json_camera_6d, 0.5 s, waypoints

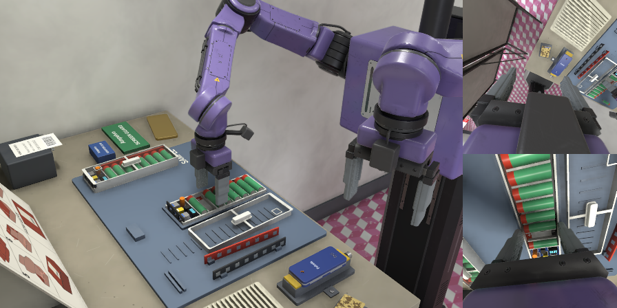R -45 84 1157, 0 86 51, 58 42 -70, 71. L 226 71 745, 0 86 51, -80 -31 52, 94. Base. Camera 1505, 0 -86 -51
{"right": {"position": [-0.045, 0.084, 1.157], "rotation": [0.814, -0.294, 0.500, 0.580, 0.418, -0.699], "gripper": 0.071}, "left": {"position": [0.226, 0.071, 0.745], "rotation": [-0.600, 0.406, -0.689, -0.800, -0.308, 0.515], "gripper": 0.094}, "base": [0.000, 0.000, 0.000]}

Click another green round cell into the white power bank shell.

{"right": {"position": [-0.045, 0.088, 1.160], "rotation": [0.813, -0.295, 0.501, 0.582, 0.417, -0.698], "gripper": 0.000}, "left": {"position": [0.227, 0.071, 0.745], "rotation": [-0.606, 0.399, -0.688, -0.795, -0.308, 0.522], "gripper": 0.094}, "base": [0.000, 0.000, 0.000]}
